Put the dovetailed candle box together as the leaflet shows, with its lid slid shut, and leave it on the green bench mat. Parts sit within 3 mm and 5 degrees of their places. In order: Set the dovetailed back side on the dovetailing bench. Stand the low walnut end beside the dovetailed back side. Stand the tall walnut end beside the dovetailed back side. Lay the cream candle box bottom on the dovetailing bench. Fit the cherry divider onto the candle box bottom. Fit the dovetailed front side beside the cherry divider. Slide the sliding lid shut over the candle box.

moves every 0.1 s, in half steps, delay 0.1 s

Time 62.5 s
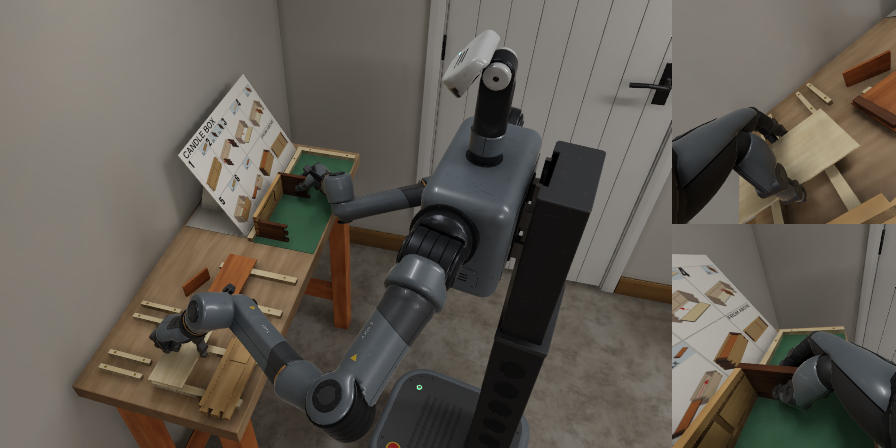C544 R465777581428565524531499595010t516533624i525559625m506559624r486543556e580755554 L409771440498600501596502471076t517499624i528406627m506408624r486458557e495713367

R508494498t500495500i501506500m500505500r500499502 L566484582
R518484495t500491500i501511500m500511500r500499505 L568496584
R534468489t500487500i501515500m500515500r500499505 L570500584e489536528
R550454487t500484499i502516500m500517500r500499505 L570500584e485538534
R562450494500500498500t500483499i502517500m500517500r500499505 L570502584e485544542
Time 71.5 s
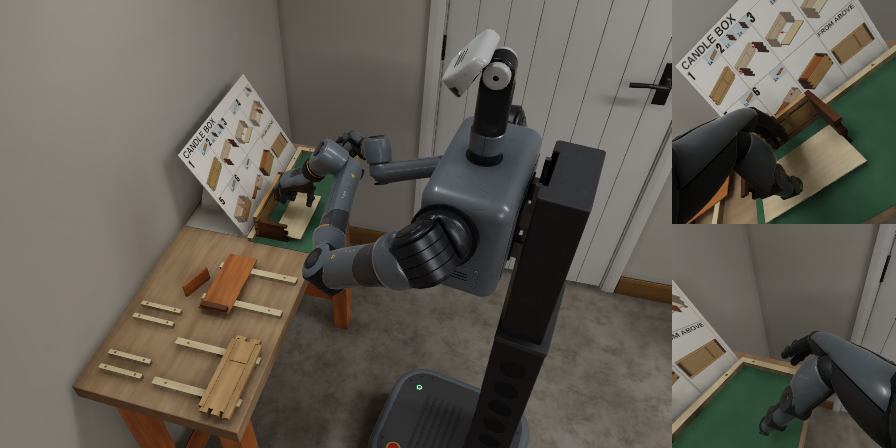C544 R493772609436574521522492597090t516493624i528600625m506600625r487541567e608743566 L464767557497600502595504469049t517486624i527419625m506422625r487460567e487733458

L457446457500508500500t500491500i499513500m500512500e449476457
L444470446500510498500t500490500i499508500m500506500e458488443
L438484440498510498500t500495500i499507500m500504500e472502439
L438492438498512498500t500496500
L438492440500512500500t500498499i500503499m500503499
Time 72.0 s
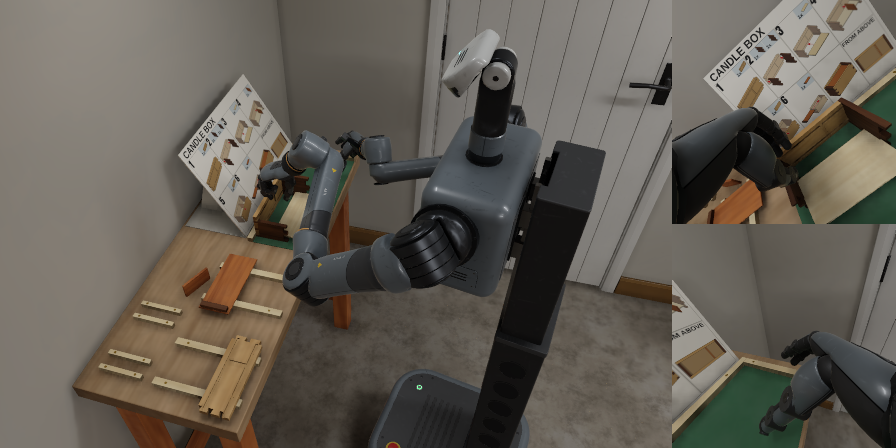C544 R493772609436574521522492597090t516493624i528600625m506600625r487541567e608743566 L452757546497600501592503462024t517474624i525433625m506434625r487460567e479731447

L436492438500510500500t501493498i500504498m500504498r500500498
R498500492 L436494436498510498500t500498500i500500499m500499500r500500501
R495504478 L438492438498512498500i500499501m500498501r500500501
R493506456 L438492438500512500500i500498501m500498501r500500501e486484440
R490510430 L436492438500512500500
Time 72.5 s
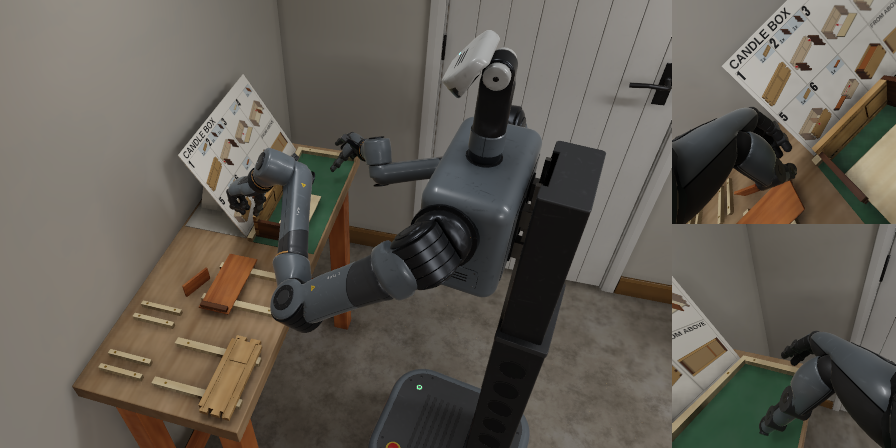C544 R492772606436574521522492597090t516493624i528600625m506600625r487541567e607745564 L433755527498600501587502451019t517471624i525436625m506435625r487460567e473729426

R487514410498500500500e485524472 L436494438500510498500
R485516398e481528471 L438494438500510498500
R483516394e475530467 L438492440500512500500
R483516394498500500500e473530461 L438494440498512500500
R481516398e469528459 L438504440498510498500
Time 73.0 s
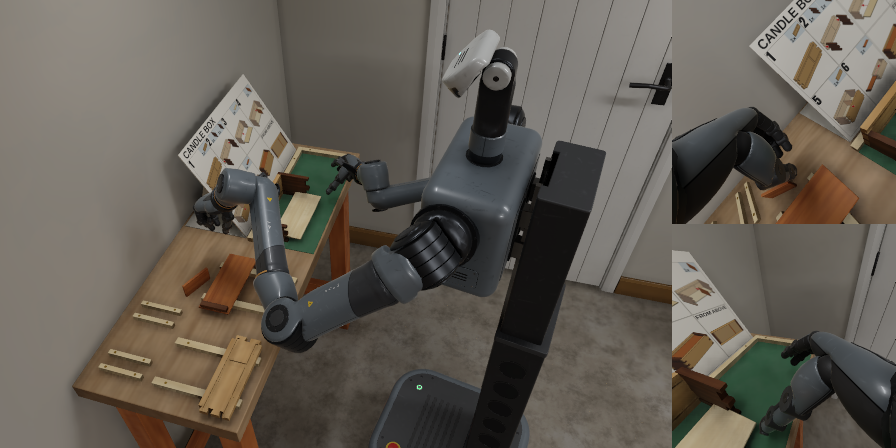C544 R489776580436574521523493597090t516493624i528600625m506600625r487541567e601752555 L416753510499600501581501441019t517471624i525435625m506435625r487460567e471725413

R479518401498500500500e465526459 L440518442500510498500
R472518413e459524463 L453534453500508500500
R464520429e455520467 L471548471500506500500
R465518447e457514475 L486550484
R471514467 L496538496
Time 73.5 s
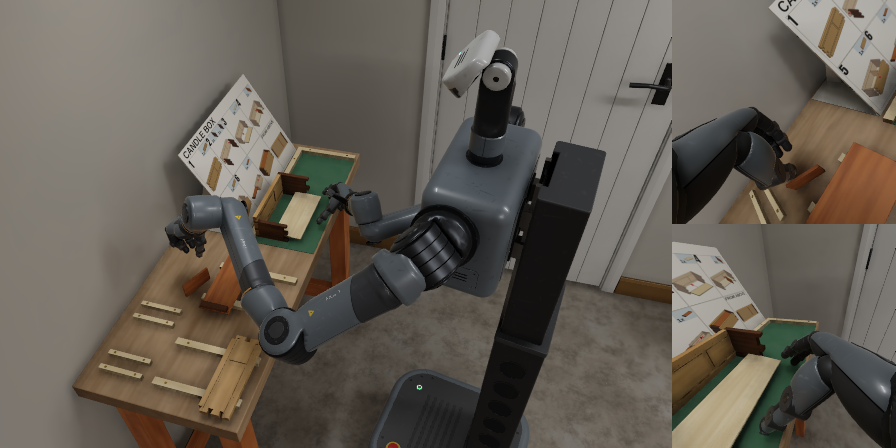C544 R481781556436574520523493597090t516493624i528600625m506600625r487541567e590758545 L403761497500600500576500435019t517471624i525435625m506435625r487460567e472725407

R482508483 L500520502
hold
hold
hold
R500500500
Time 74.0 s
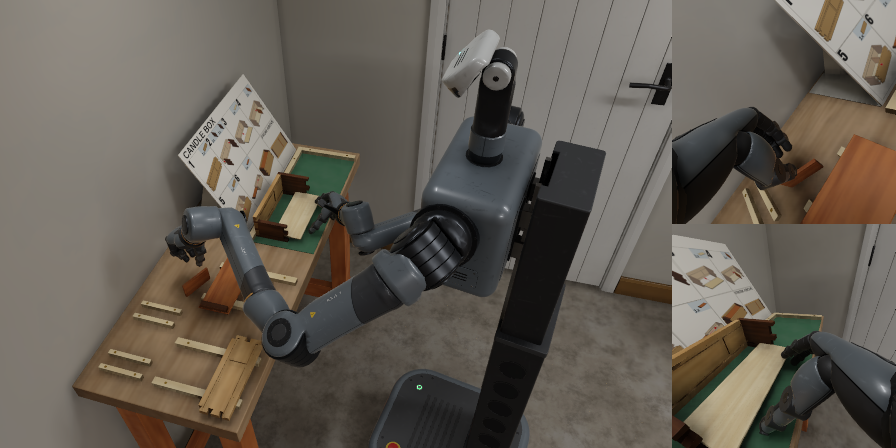C544 R477782553436574520523494597090t516493624i528600625m506600625r487541567e587759544 L403765497500600500576500435019t517471624i525435625m506435625r487460567e473725408

hold
hold
R492502504 L500508500
R482506507 L500520500
R474506509 L500536500
R472502509 L498548502
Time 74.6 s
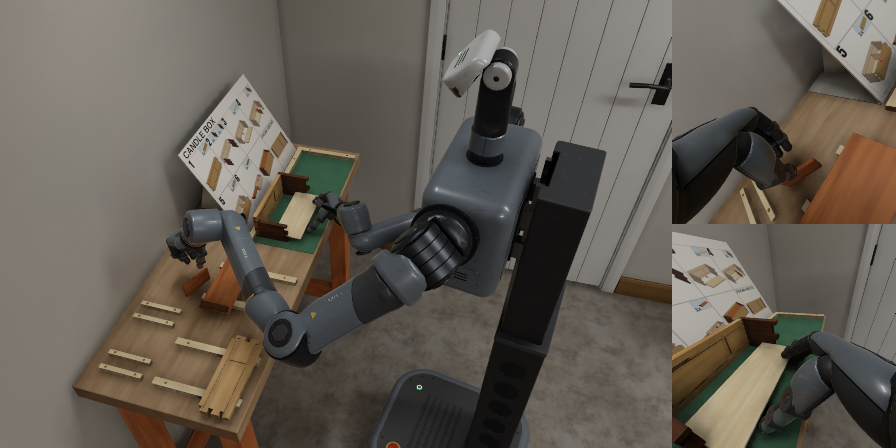C544 R474783554436574520523494597090t516493624i528600625m506600625r487541567e584759544 L403769497500600500576500435019t517471624i525435625m506435625r487460567e474727408

R472498509 L498548502
R472498509 L500542500
R476500507 L500532500
R482500505 L500522500
R488498504 L500510500
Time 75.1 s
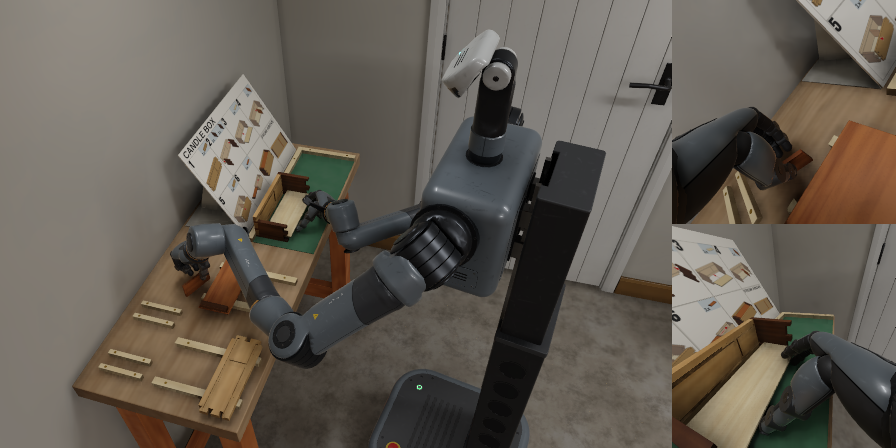C544 R468783556436574520523494597090t516493624i528600625m506600625r487541567e579759544 L403779498500600500576500435019t517471624i525435625m506435625r487460567e475730410

hold
hold
R502500500
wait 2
Lt500496500i500503500m500503500
R498500502500498500500 Lt500494500i500505500m500505500
R494500504500496500500 Lt500494500i500505500m500505500
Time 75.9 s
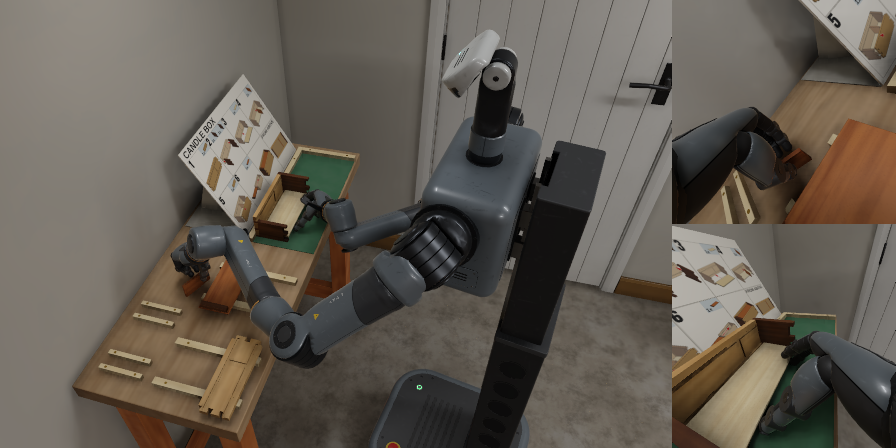C544 R467783556436574520523494597090t516493624i528600625m506600625r487541567e578759544 L403780498500600500576500435015t517469624i525437625m506437625r487460567e476730410

R492500504e494496510 Lt500495500i500505500m500506500
R492500502 Lt500495500i500505500m500506500
R490500502 Lt500495500i499505500m500506500
R490498502 Lt500499500i499506500m500501500
R490498502m500501500 Lt500496498i500502499m500502498r500500499
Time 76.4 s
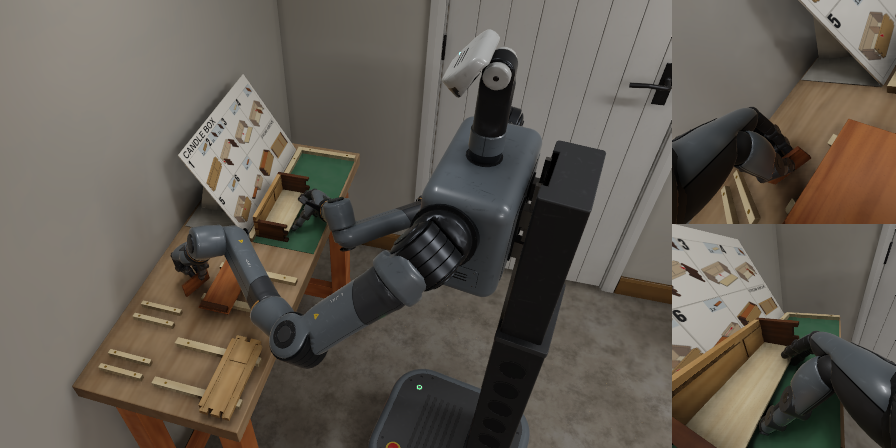C544 R465783557436574519521494597090t516493624i528600625m506599624r487541567e576758545 L403780498500600500576500435003t517464625i524444625m506444626r487460567e476730410

R500500500 Lt501491497i500503498m500503498r500500497
Rm500502500 Li500501498
Li500503499m500504499r500500497
Lr500500497
Li500505499r500500497
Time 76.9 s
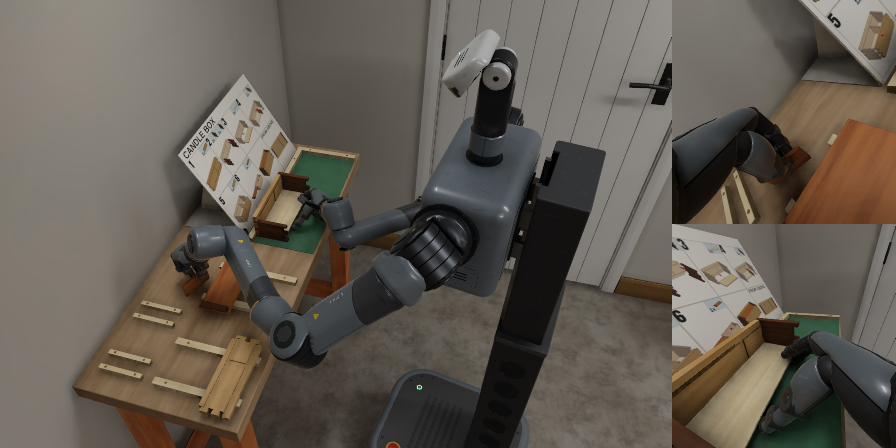C544 R465783557436574519522494597090t516493624i528600625m506600624r487541567e576758545 L403780498500600500576500435002t517462624i524443625m506444625r487460563e476730410

hold
R504496498t501505500i500496500m500495501 Lm500504498r500500497
R514490496t501510500i499491500m500489501
R532482495500502502500t500511500i499490500m500488500
R552468501500504504500t500510499i499491499m500489499 Lr500499499
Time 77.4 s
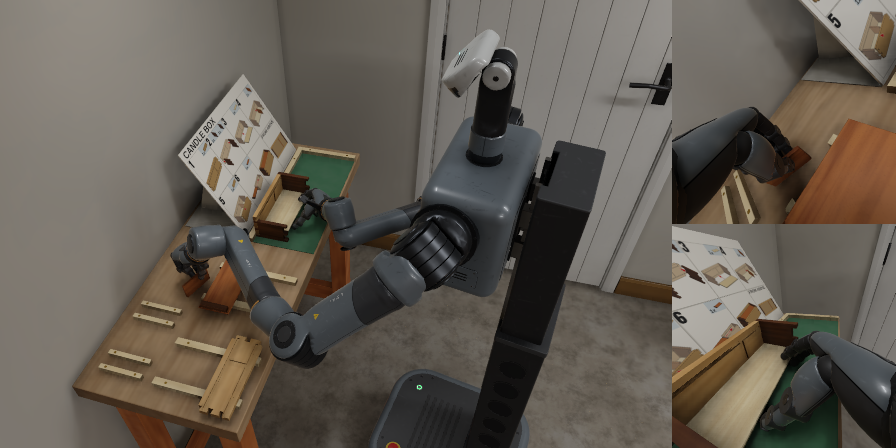C544 R466782557436574519521494598080t517499624i528595625m506595625r487541567e578758545 L402780498500600500576500435002t517463624i524444625m506445625r487460559e476730410

R561458520498504508500t500511500i499491500m500488500
R551456553496506514500t500511500i499490500m500490500e559488528
R530460575496506516500t500504500i500495500m500495500
R504464582498506514500t500502500i500496500m500497500
R490472570498506510500t500499500i500499500m500499500
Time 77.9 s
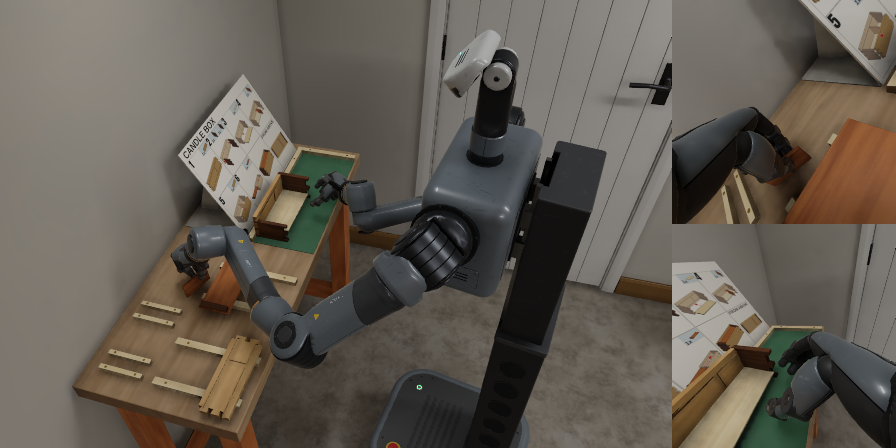C544 R479772566429568520526498597049t517514624i527580625m506578625r487540567e592757549 L403780498500600500576500435002t517463624i524444625m506445625r487459558e476730410

R487480546498504508500t500506499i500496499m500496499r500500499
R493490524t500502500i500498500m500499500r500499500
R498496510t500506499i500496499m500497499r500500499
Rt500499500i500500501m500502500r500500501
Ri500501500
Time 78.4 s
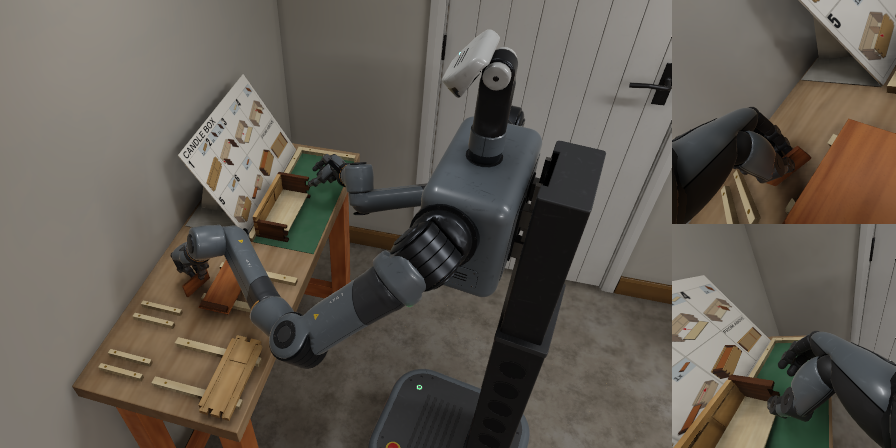C544 R477767578426564521529501596040t517519623i526576624m506575624r487540566e592755552 L403780498500600500576500435002t517463624i524444625m506445625r487459558e476730410

hold
hold
hold
R494506502502500500500t500505500i500495500m500496500
R484512504
R472522507504498500500i500495500m500496500e478498509
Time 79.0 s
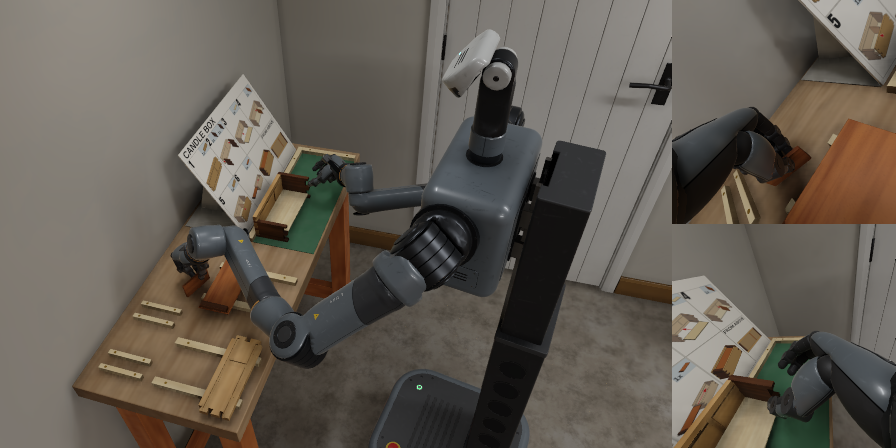C544 R476767578426564522529500596043t517517623i526576625m506576624r487540567e591755552 L403780498500600500576500435002t517463624i524444625m506445625r487459558e476730410

R462532509504498500500t500504500i500495500m500496500e470496511
R462534511504498498500i500496500m500496500
R466530511t500503500i500495500m500496500
R474522509500500500500t500503500i500495500m500496500
R484514504t500503500i500495500m500496500
